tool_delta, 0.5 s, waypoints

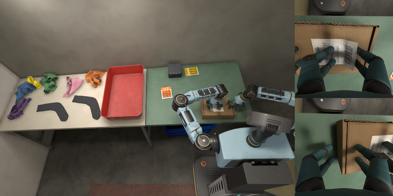R 472 1311 648, -29 96 1, -96 -29 3, 52, tips 18 -34 131, 19 34 131, -19 38 131, -19 -34 131. L 321 1296 654, -8 100 0, -100 -8 3, 44, tips 18 30 131, 19 -31 131, -19 -29 131, -19 31 131. Base. Camera 1390, -13 85 51, 99 15 0

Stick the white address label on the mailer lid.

R500498502501501501499t500500500i500500500m500484499r500499500 L500500506497500500500t500500500i500500500m500497501r500500500 B500500500
